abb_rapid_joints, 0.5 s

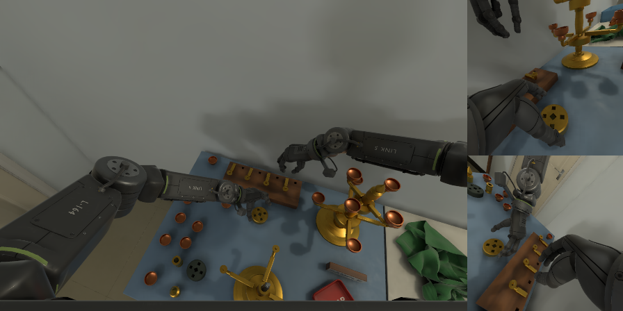R joints 70 49 -104 87 -71 31 130, 503 -181 182, 0 0 -100, 34 94 0, 18, tips 13 24 104, 20 54 105, 5 54 105, -9 34 56, -18 33 50. L joints 57 8 -120 63 -58 6 161, 416 -90 52, -32 -28 -90, -66 75 0, 76, tips 13 5 104, 20 -84 105, 5 -84 105, -8 -34 55, -18 -33 50. Torso joints 930. Base. Head 0 54. Camera 128 -2 790, 58 0 -81, 0 -100 0
T_ROB_R: MoveAbsJ [70.4,49.4,-104.3,87.3,-71.0,30.7,129.6], vmax, fine, tool0;
T_ROB_R: g_MoveTo 17.9;
T_ROB_R: Set_thumb [12.5,24.0,104.5];
T_ROB_R: Set_index [19.9,54.5,105.3];
T_ROB_R: Set_middle [5.4,54.5,105.3];
T_ROB_R: Set_ring [-8.6,34.2,55.5];
T_ROB_R: Set_little [-17.7,32.9,49.6];
T_ROB_L: MoveAbsJ [57.2,8.2,-119.7,62.5,-58.5,6.1,161.4], vmax, fine, tool0;
T_ROB_L: g_MoveTo 76.3;
T_ROB_L: Set_thumb [12.7,5.1,104.3];
T_ROB_L: Set_index [20.1,-83.8,105.4];
T_ROB_L: Set_middle [5.5,-83.8,105.3];
T_ROB_L: Set_ring [-8.1,-34.0,55.1];
T_ROB_L: Set_little [-18.2,-32.5,50.0];
Set_torso [930.4];
Set_base [0.0,0.0,0.0];
Set_head [0.0,54.4];

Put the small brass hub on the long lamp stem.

T_ROB_R: MoveAbsJ [70.3,49.4,-104.3,87.2,-70.9,30.8,129.5], vmax, fine, tool0;
T_ROB_R: Set_thumb [12.6,23.7,104.5];
T_ROB_R: Set_index [19.8,54.5,105.3];
T_ROB_R: Set_little [-18.2,33.0,48.8];
T_ROB_L: MoveAbsJ [56.4,7.8,-119.4,61.4,-58.0,5.9,160.3], vmax, fine, tool0;
T_ROB_L: g_MoveTo 75.7;
T_ROB_L: Set_thumb [12.7,5.1,104.4];
T_ROB_L: Set_index [20.0,-83.2,105.4];
T_ROB_L: Set_middle [5.4,-84.1,105.2];
T_ROB_L: Set_ring [-8.1,-33.7,54.3];
T_ROB_L: Set_little [-18.1,-32.5,50.0];
Set_head [0.2,54.4];
